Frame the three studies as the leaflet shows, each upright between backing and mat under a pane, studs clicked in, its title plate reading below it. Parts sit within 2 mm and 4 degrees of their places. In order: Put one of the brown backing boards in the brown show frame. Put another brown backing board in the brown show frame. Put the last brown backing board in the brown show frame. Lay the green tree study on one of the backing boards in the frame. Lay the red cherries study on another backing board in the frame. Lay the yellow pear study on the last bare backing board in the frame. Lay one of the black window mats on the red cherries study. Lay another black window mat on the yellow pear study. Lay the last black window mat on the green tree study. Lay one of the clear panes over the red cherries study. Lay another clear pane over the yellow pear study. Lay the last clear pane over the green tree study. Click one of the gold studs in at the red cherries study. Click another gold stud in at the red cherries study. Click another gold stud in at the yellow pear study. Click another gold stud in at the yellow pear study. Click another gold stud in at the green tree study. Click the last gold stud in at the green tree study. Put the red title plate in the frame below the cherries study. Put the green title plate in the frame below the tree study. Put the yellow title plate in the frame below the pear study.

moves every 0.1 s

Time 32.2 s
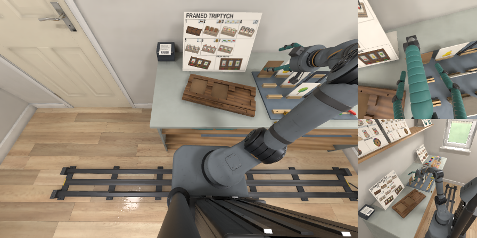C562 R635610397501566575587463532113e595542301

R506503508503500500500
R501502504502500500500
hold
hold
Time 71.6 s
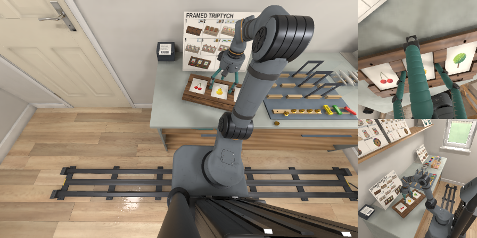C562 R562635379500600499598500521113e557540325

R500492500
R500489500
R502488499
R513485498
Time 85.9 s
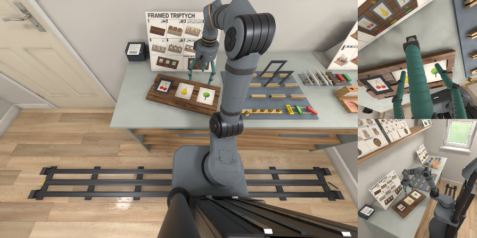C562 R531628388500600500598500521113e540542331

hold
hold
R501500500
hold
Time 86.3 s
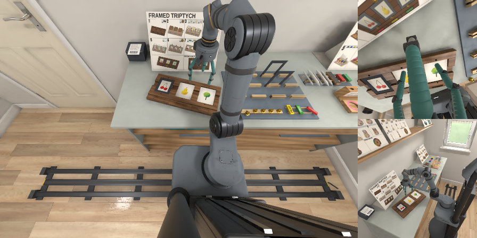C562 R532628388500600500598500521113e541542331

hold
R509499499
R520497497
R532494495
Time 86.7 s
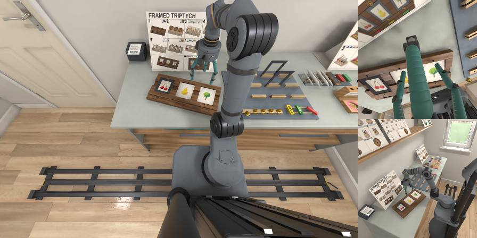C562 R536627388500600500598500521113e543542330

R540493494
R547492493
R551491492
R553490491501500500500
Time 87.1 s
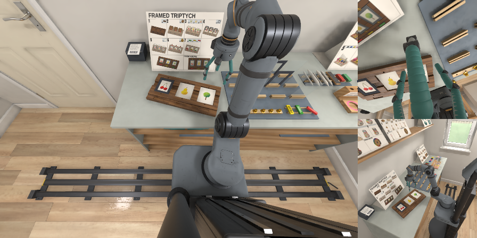C562 R555624385500600500598500521113e553540326

R552490492503499500500
R552489492507498499500
R551488492511496499500
R551487491515495499500
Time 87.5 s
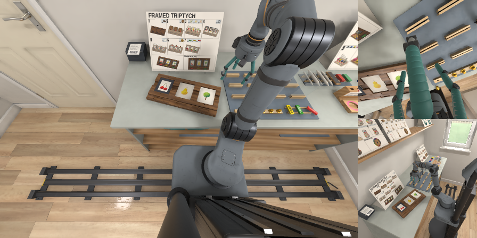C562 R577619381500599510597498525113e563538316

R551487491516495498500
R550488492517495498500
R547488493517495498500
R547489492518495497500
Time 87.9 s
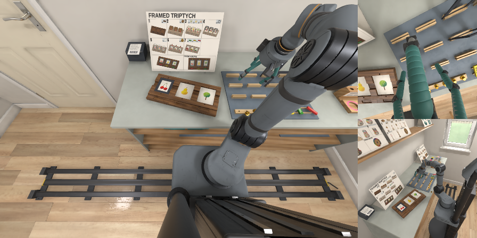C562 R599614378500594535594488531113e570537300

R546489492518495497500
R547490494518495497500
R548491495517495497500
R549493496517495496500
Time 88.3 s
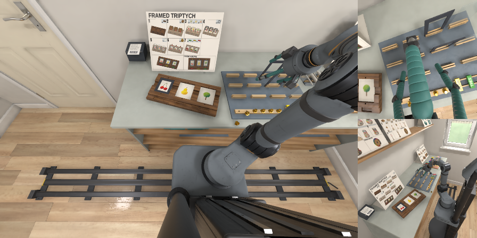C562 R616610375501583555592477533113e579537290

R550494498517496496500
R545498501514497497500
R537502505511498497500
R524505509509498498500
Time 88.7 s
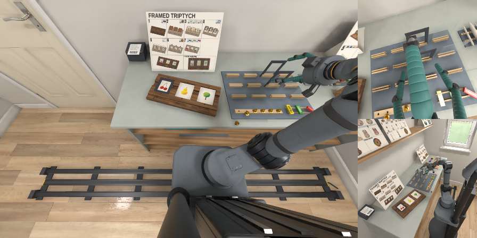C562 R638609374501569573588465532113e592538287

R513507510506499499500
R504505508503500499500
R500503505
R499501502501500500500
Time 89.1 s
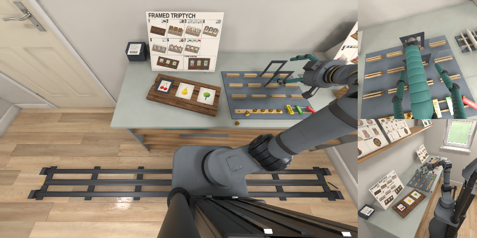C562 R642611377502565576587461531113e597540289

R499500501
hold
hold
hold
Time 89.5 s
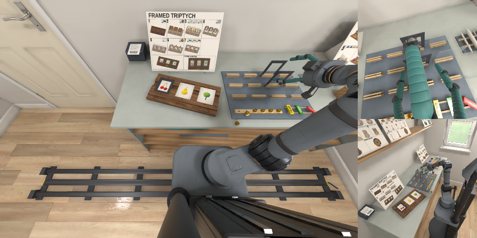C562 R642611378501564577587462531113e597540289

hold
R500506508499499500500
R500512516
R500514518499500500500
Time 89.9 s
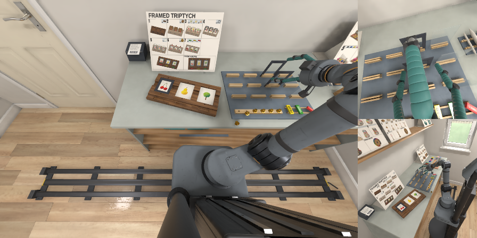C562 R641614382500565576587462532113e598541292

R500511513
R500507508
R500505506
R500503504
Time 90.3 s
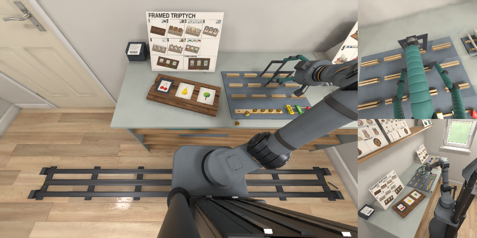C562 R641617385501565576587462532113e600542296

R500501502
hold
hold
R500500500500500500489
hold
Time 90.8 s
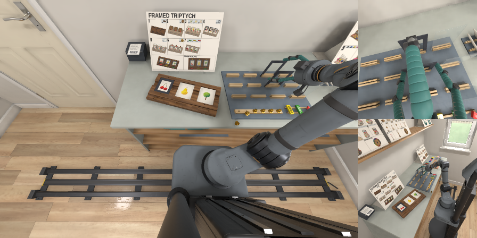C562 R641618386501565576587462532112e600542296

hold
hold
hold
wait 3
R500495500
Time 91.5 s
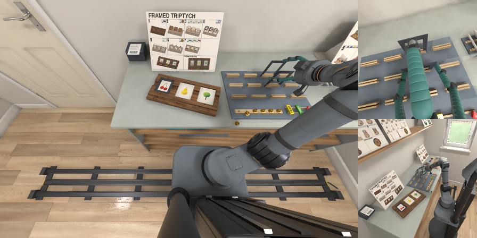C562 R641618386501565576587462532105e600542296

R500489500
R500483500
R497481500499500501500
R487482499497501501500
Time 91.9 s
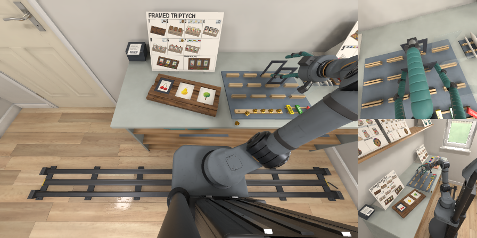C562 R641611386501566576587463532105e598541295

R474485499494501501500
R460490498490502501500
R451495498487503502500
R447499498486504502500
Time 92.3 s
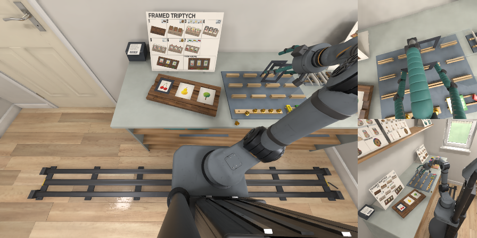C562 R626606385502574567589468533105e585538294

R446501498484505503500
R446503497483505503500
R446504497482505502500
R446505497482505501500
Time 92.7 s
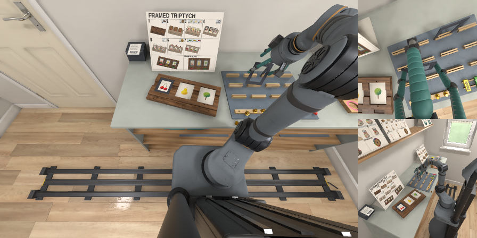C562 R603607384503588548592479532105e570537297

R446506496482506501500
R446506496482506501500
R445506496482506501500
R445507496483506501500
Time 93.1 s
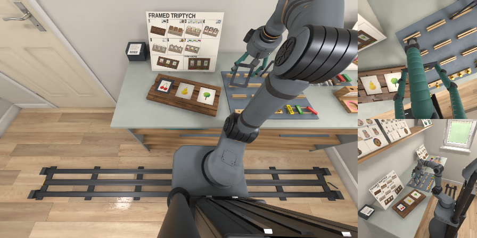C562 R580608383506597525595487528105e561537307

R445508496485505501500
R445508496486504500500
R446507495487504500500
R446507495490503500500
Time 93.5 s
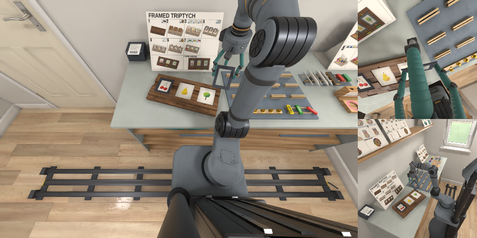C562 R557611381507600504597493523105e551538319

R446507495494502500500
R446506494
R447506494
R448507495500500501500
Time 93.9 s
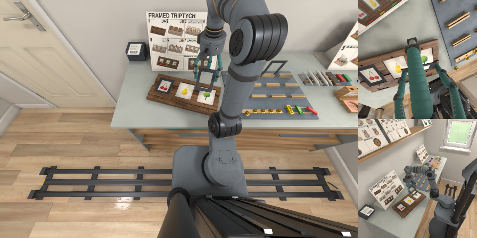C562 R534614379508600498598493521105e540539322

R450508496
R457509496
R464509497
R475509497
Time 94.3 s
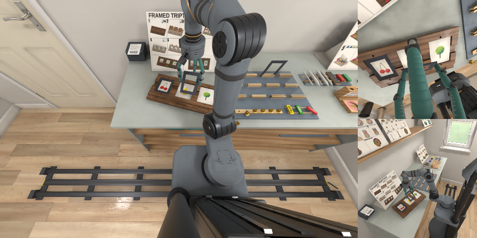C562 R515618377507600498598493521105e531540323

R483509499
R492506499
R498503500
R500501500
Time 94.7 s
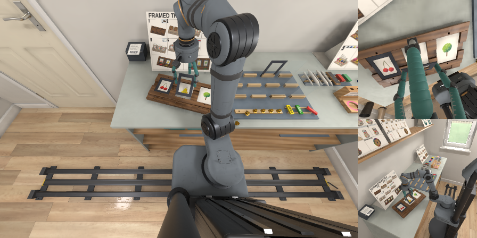C562 R510621377507600498598494521105e528540324

hold
hold
R500504501
R500508501499499500500
R500508501
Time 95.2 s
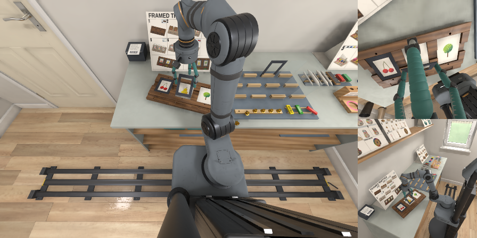C562 R510623377507600498597494521105e528540325

R500505500
R499502500
R498502500501500502500
R499505500501500504500
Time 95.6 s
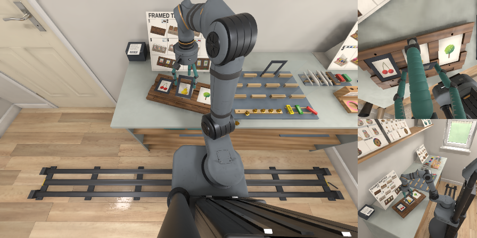C562 R510624377506600498597495522105e528540325

R502507501502500506500
R502510503
R502512505
R501514505
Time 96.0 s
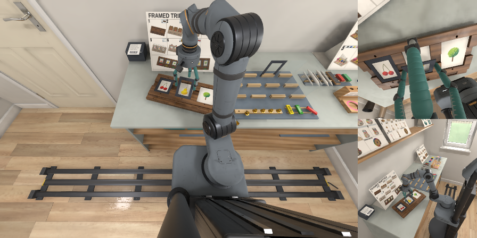C562 R511628378500600499598500522105e531540325

R501514504
R501512502
R500510501
R500507501
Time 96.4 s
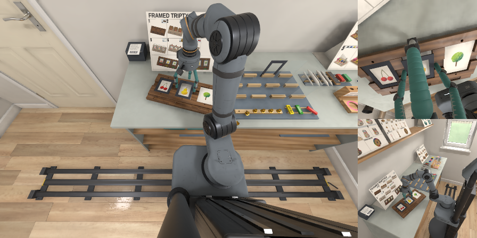C562 R511634379500600499598500522105e530541327

R500505500
hold
hold
R500501500500500500514
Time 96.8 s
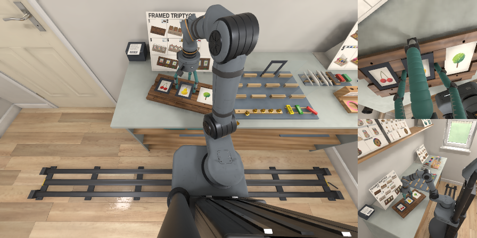C562 R511635379500600499598500522105e530541327

R500501500500500500508
hold
hold
hold
hold
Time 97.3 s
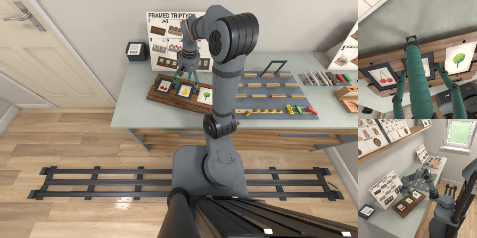C562 R511635379500600499598500522113e530541328

R500496500
R500492500
R500489500
R502488500
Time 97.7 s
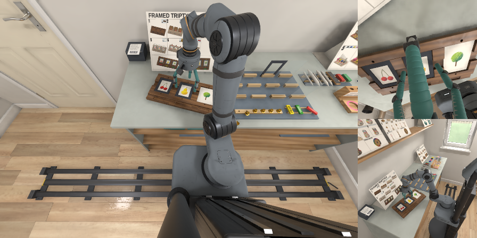C562 R511632379500600499598500522113e530541327

R513486502
R526483504
R540484505
R548487506
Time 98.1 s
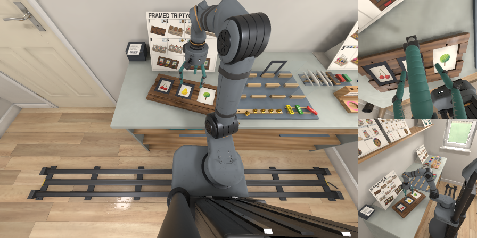C562 R521625381500600500598500522113e536540325

R552489507
R552490507
R553492507500500500500
R553493507502500500500
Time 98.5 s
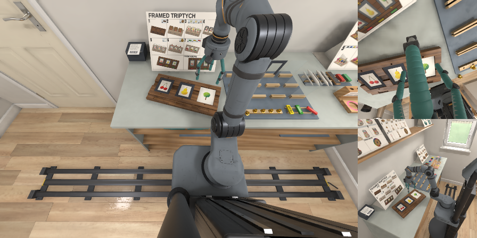C562 R544621383500600500598501522113e547540325

R553492507506498499500
R552491507510497499500
R552491507512497499500
R553491507514496499500
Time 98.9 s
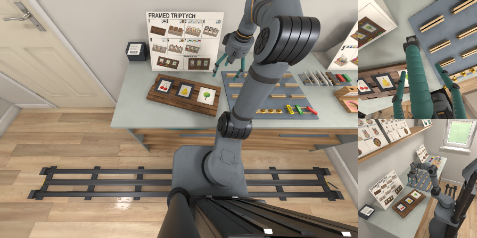C562 R563618386500600510597498525113e557539319

R553491507515495498500
R553490507516495498500
R553491507516495498500
R553492506517495498500
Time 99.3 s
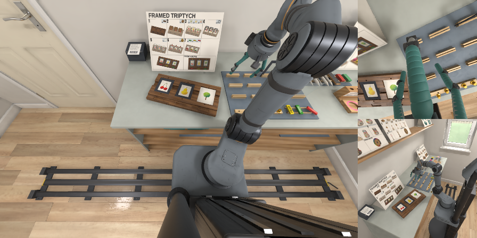C562 R589614389500594534594488532113e567537310

R553492507517495497500
R553492507517495497500
R552494508517496497500
R553494508517496497500
